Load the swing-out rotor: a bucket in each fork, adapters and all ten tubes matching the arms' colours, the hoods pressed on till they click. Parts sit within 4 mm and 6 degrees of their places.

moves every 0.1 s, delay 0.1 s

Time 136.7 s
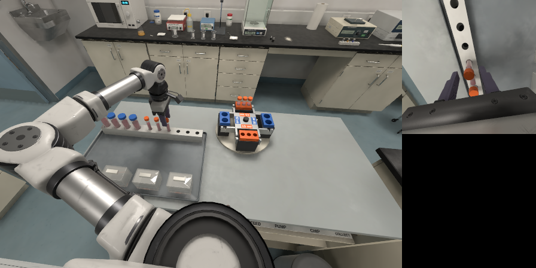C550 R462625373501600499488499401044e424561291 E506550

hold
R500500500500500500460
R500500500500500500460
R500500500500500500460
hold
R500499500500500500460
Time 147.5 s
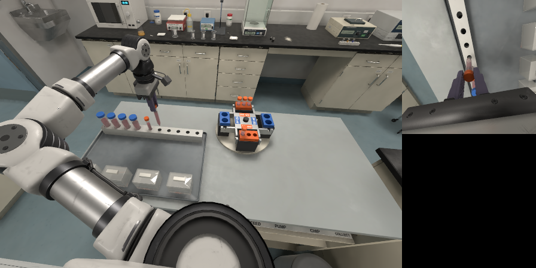C550 R452607374500600499489499401020e424556290 E506550

R550483492500499500500
R553486491
R554487490
R554487490
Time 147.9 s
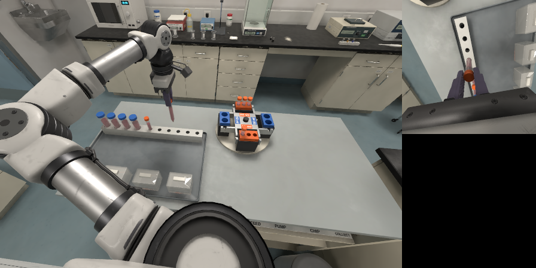C550 R473597371499600499490499400020e428550294 E506550

R554488490
R554488490500499499500
R554488490
R554487491
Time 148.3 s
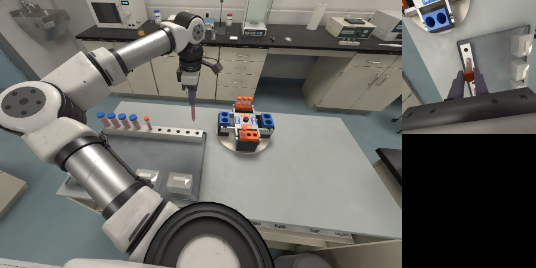C550 R496592366500600499491499400020e435545301 E506550

R554488490500499500500
R553488490
R553488490e530497525
R553487490e532504528
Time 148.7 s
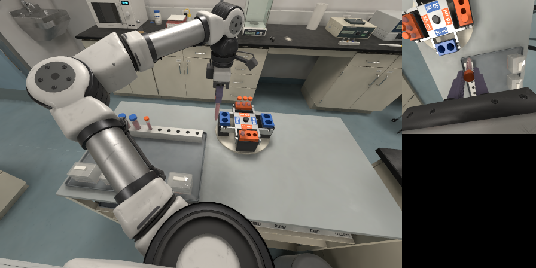C550 R518586362499600500492499400020e446539310 E506550

R554488490500499500500e535499525
R553490491
R545501492
R535515493
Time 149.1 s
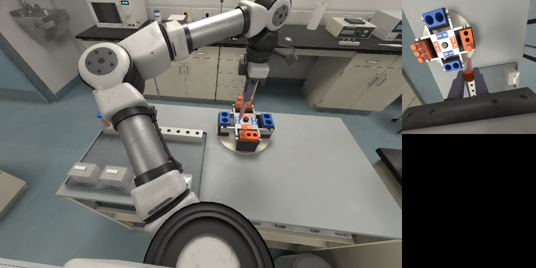C550 R541581358499600500493500400020e462538320 E506550

R520527497
R507533499
R501532499
R500527500
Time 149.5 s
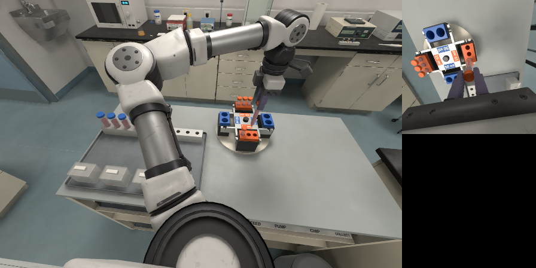C550 R551591356499600500493500400020e467541325 E506550

R500517500
hold
hold
hold
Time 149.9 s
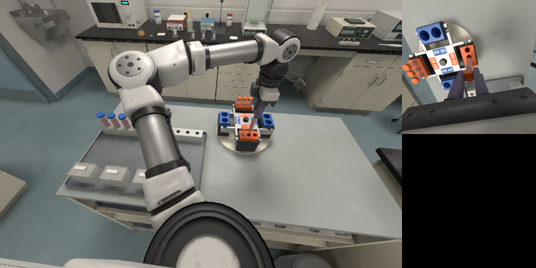C550 R551599356499600500493500400020e467545326 E506550

hold
R500507500
R500514500499499499500
R500518500
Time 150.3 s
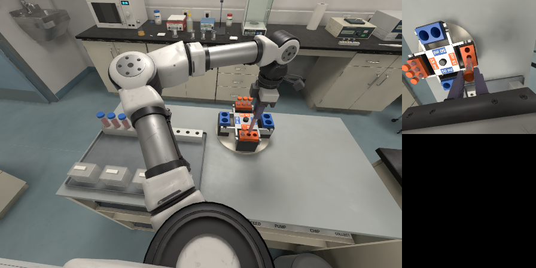C549 R551601356499600500493500400020e466545326 E506550

R499519501500500500500
R499522500
R500526500
R500529500
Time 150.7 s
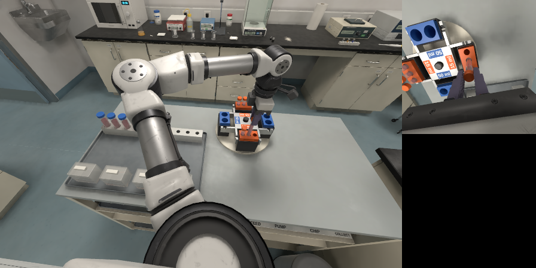C549 R551610356500600499493499400020e466549327 E506550

R500529500
R500523500
R500515500
R500508500
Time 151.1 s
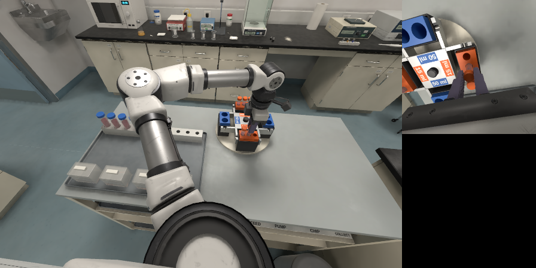C550 R551620356500600499493499400020e465554329 E506550

hold
hold
R499502500500500500514
hold
hold
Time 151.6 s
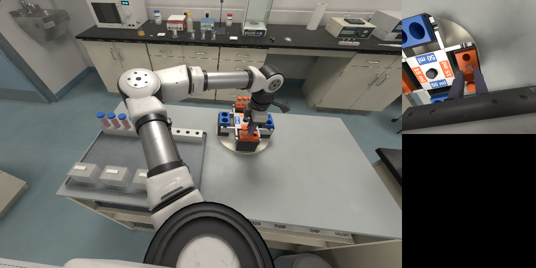C549 R551621356500600499493499400020e465555329 E506550

hold
hold
R500500500
R500492500
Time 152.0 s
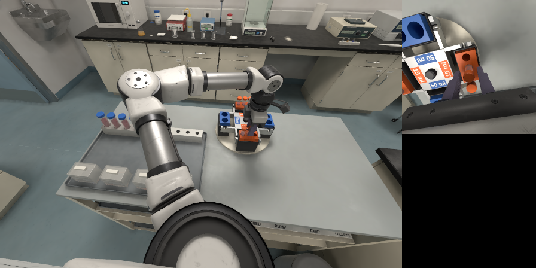C550 R551622356500600499493499400034e465555329 E506550

R499479501
R493471502500500500510
R486470502
R474476504
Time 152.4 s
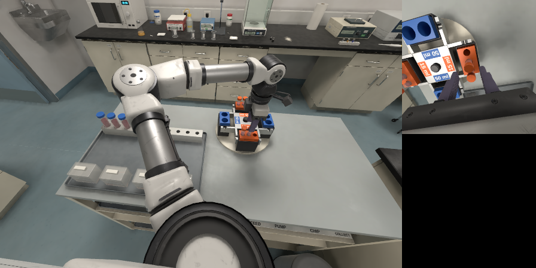C550 R549613357500600499493499400044e464552328 E506550

R461485507
R452495509
R448501509500501500500
R447505509
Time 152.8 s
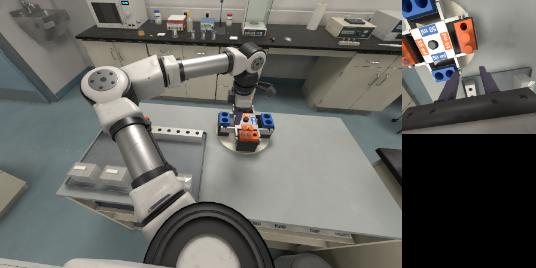C550 R532608360500600499493499400044e453550320 E506550

R447506509
R448506509
R448505510500501501500
R447506510
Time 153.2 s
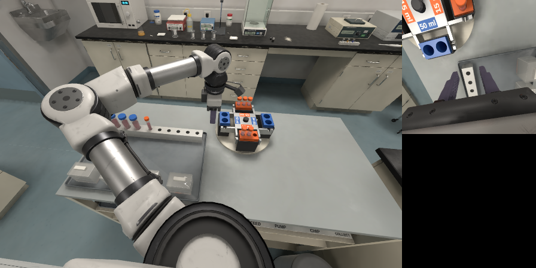C550 R509610363500600499492499400044e439553310 E506550

R447506509
R447506509500500500500
R448505509500501500500
R448505509
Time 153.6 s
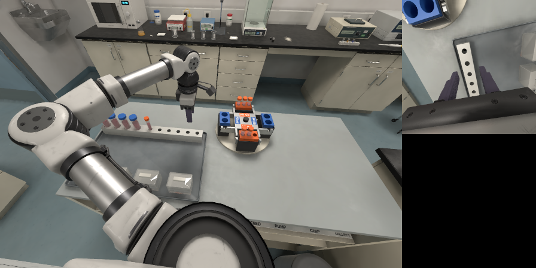C550 R487612367500600499491499400044e430556300 E506550

R447506509
R447506509
R448505509500501500500
R448505509
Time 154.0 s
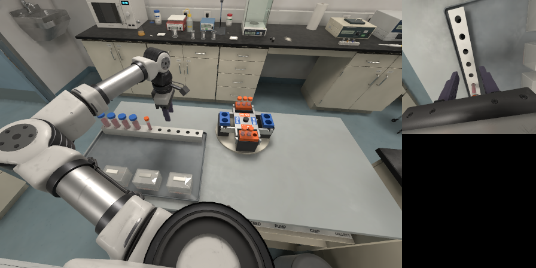C550 R467614371501600499490499400044e424559292 E506550

R447506509
R453505508
R462504506
R476503504
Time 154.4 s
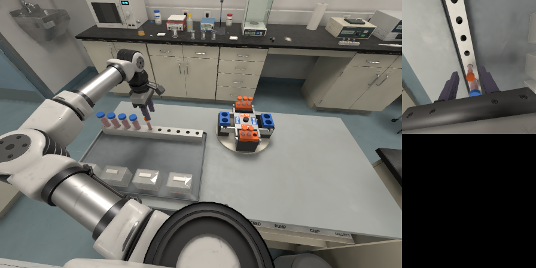C550 R444617375501600499489499401044e422562288 E506550

R490501502
R498500501
hold
hold
R501509501501501501500
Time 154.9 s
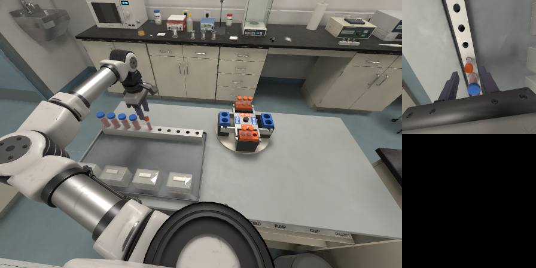C550 R439617376501600499489499401044e422563288 E506550

R500518501
R500521500
R500517500
R500510500
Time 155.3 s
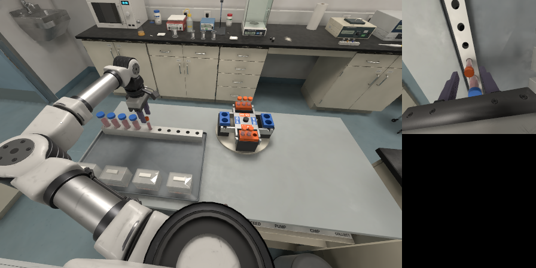C550 R439623376500600500489500401044e421565287 E506550

hold
hold
R500500500500500500460
R500500500500500500460
R500500500500500500460
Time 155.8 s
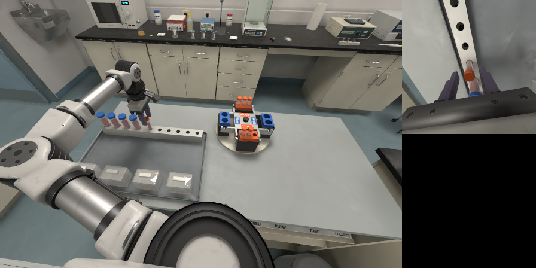C550 R439626376500600500489500401044e421567288 E506550

hold
R500500500500500500465
hold
hold
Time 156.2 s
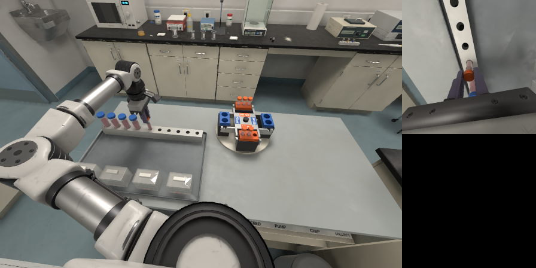C550 R439626376500600500489500401020e421567288 E506550

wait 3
R500486500
R500471500
R501463500
R504464500
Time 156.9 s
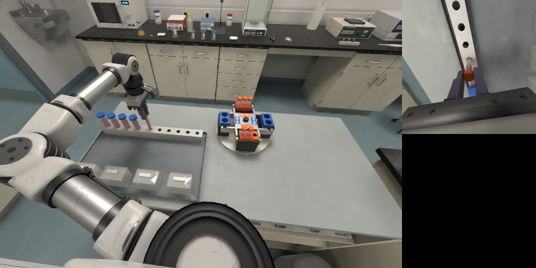C550 R439618376500600500489500401020e421564287 E506550

R510466498
R520468497
R535474494
R547481492
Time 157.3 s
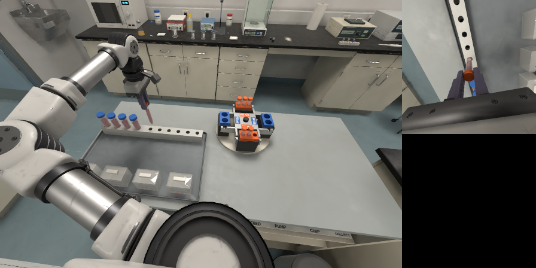C550 R446604375500600500489500401020e423556288 E506550

R553486491
R555488491499499500500
R556489491
R555489491500499499500
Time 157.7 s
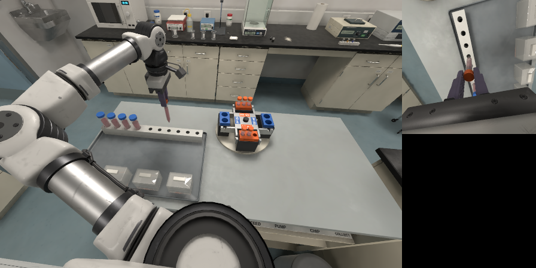C550 R468598371499600499490499401020e426551291 E506550

R555489491
R555488491
R555488491
R555488491500499500500
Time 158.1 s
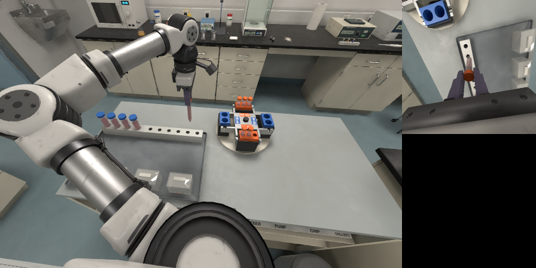C550 R489593368500600500490500400020e433546298 E506550

R555488490
R555488490
R555489491e528497526
R555489491499499499500e530504529
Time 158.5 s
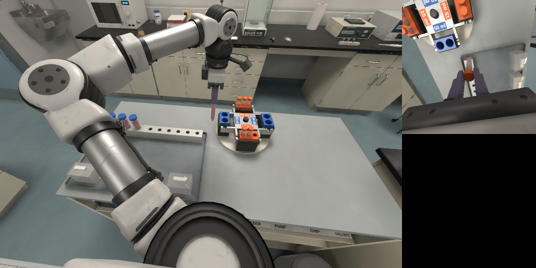C550 R515588363499600500491500400020e443540307 E506550

R555489491e533499526
R555488491500499500500e537491522
R555488490
R553491490e539498521
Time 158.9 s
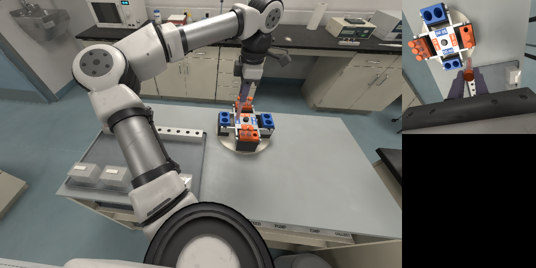C550 R539583359499600499493499400020e457539318 E506550

R546502492e534511522
R537514494500499499500e526514518
R521526497
R508532498
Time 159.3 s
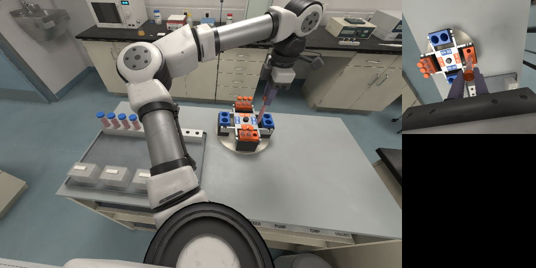C550 R557585356499600499494499400020e472541327 E506550

R501534499
R500529500500500500500
R500517500
hold
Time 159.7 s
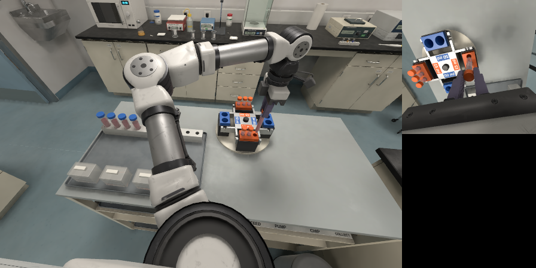C550 R558598356499600499494499400020e472547329 E506550

hold
hold
R499507501
R499514501501501500500
R500518500
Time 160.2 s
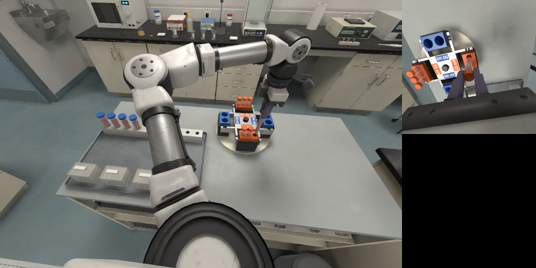C550 R557600356499600500494500400020e472548330 E506550

R500519500
R500522500
R500525500
R500528500
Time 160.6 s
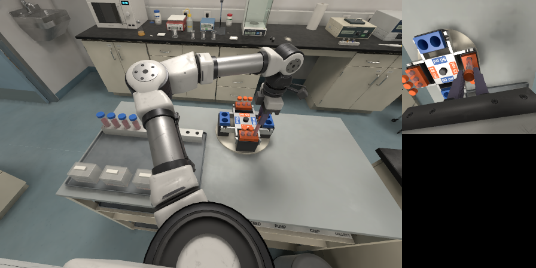C550 R557607356499600500493500400020e471552331 E506550

R500528500
R500523500
R500515500
R500508499
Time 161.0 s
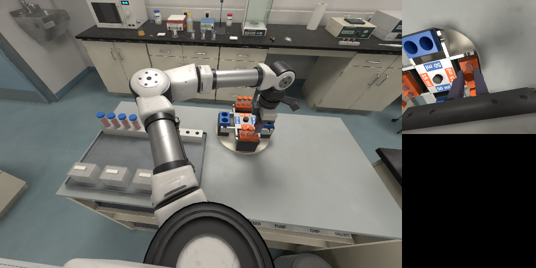C550 R557619356499600500493500400020e471557332 E506550

hold
R499501500
hold
R499501500500500500514
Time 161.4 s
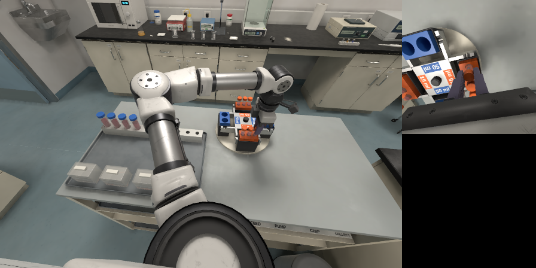C549 R557621356500600501493501400020e470558332 E506550

hold
hold
hold
R500497501
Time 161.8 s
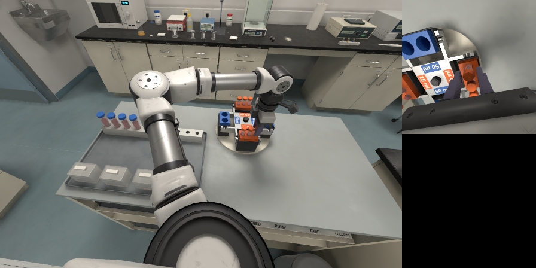C550 R557621356500600501493501400031e470558332 E506550

R499486501
R497475501500500500522
R490470501
R482472503
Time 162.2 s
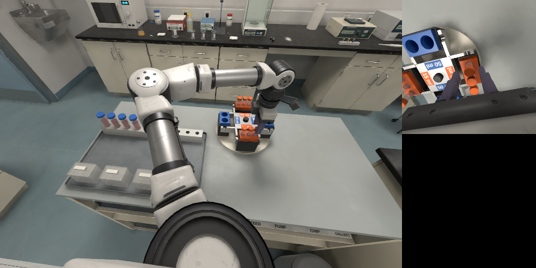C550 R557616356500600501493501400048e470555331 E506550

R468480506
R456489508
R449497508
R448502508
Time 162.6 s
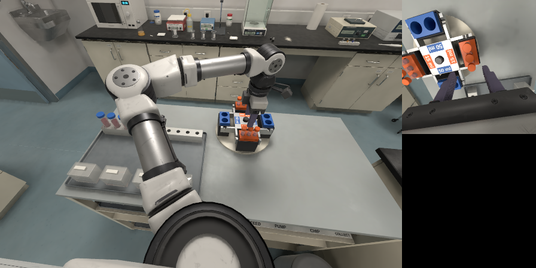C550 R544607358500600501493501400056e460552325 E506550

R447505509500501501500
R447505509
R448505509
R448505509
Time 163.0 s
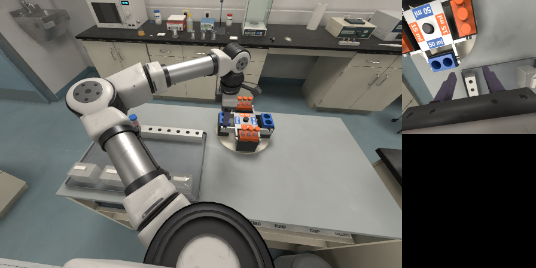C550 R524608361500600501492501400056e444554315 E506550

R447505509500501500500
R447505508
R447505508
R447504509
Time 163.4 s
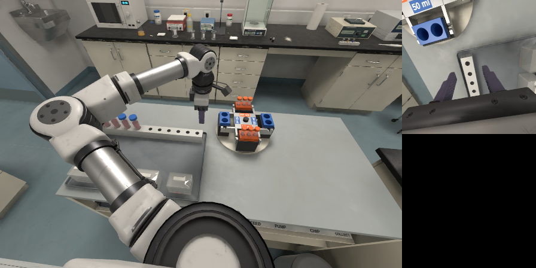C550 R499611365500600501491501400056e433557304 E506550

R448504509
R448505508
R448505508500501500500
R447505509
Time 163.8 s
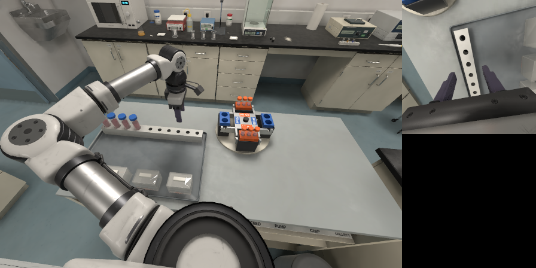C550 R477613369500600500491500400056e426560294 E506550

R447504509
R448505508500500501500
R448505508
R447505508500501501500
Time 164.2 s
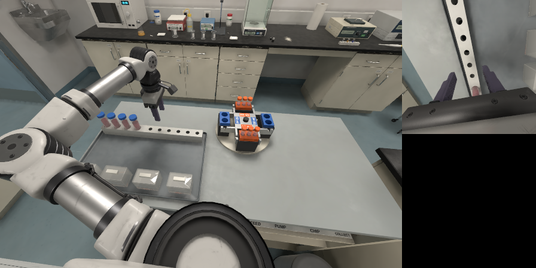C550 R454615373501600500490500401056e422563288 E506550

R448504509
R450504508
R458504507
R468503505
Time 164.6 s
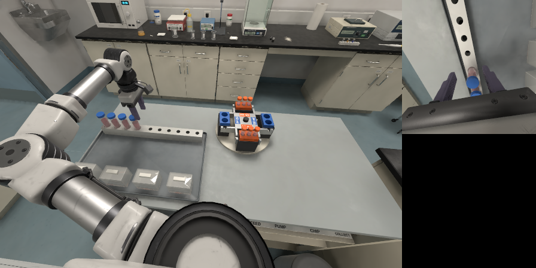C550 R432616376500600500489500401056e421564287 E506550

R483501503
hold
hold
hold
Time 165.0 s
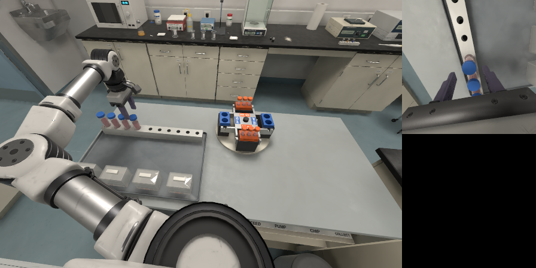C550 R423617378500600500489500401056e421565288 E506550

R500510500
R500519500500500499500
R500521500
R500517500
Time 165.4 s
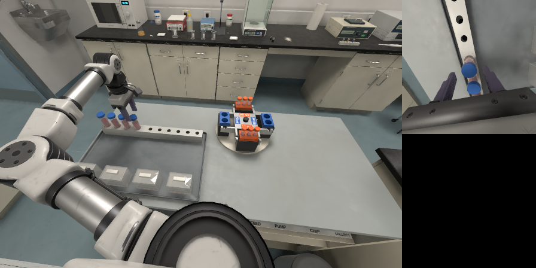C550 R424621378501600500489500401056e421567288 E506550

R500511499
hold
hold
R500499501500500500460
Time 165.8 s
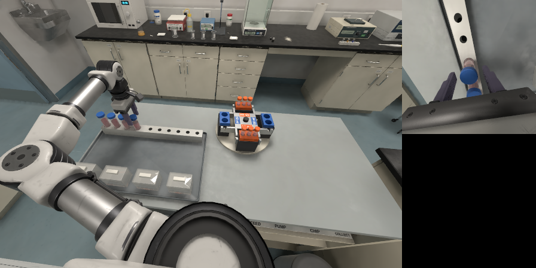C550 R423626378501600500489500401056e420570287 E506550

R500499501500500500460
R500500500500500500460
hold
R500500500500500500460
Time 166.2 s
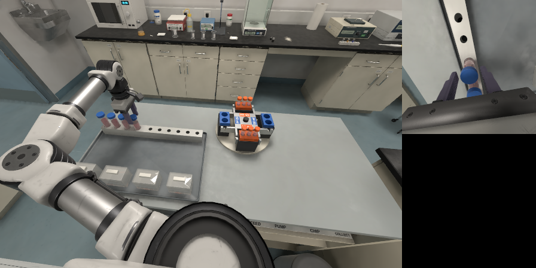C550 R423626378501600500489500401041e421569287 E506550

R500500500500500500466
hold
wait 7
R500486500
R500472500
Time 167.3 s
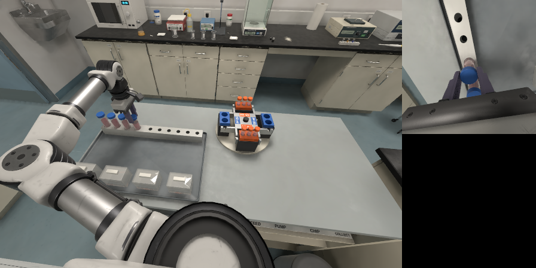C550 R423626378501600500489500401033e421570287 E506550

R501464500
R502465500
R505465500
R509466500
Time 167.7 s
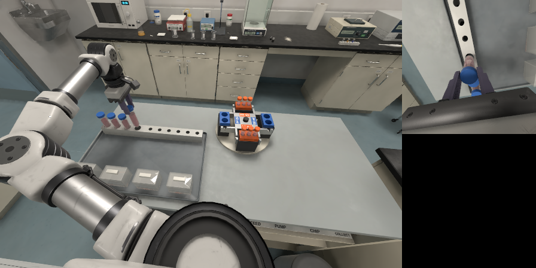C550 R424611378501600500489500401033e422563288 E506550

R518470500500496500500e504488503
R528475500500491500500
R540484500500487500500
R549492499500484500500
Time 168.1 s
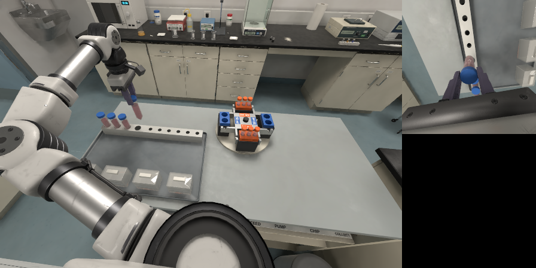C550 R433599378500600501498501400033e423557289 E506550

R554497499500483499500
R555498499500483499500
R555499500500483500500
R556499500499484500500
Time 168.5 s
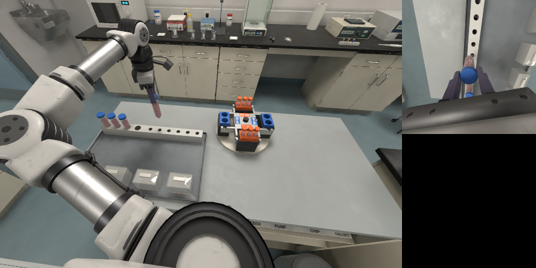C550 R456598377500600501522501403033e426554292 E506550

R555500499499484499500
R555499499500483499500
R555499499500483499500
R555499499500483500500
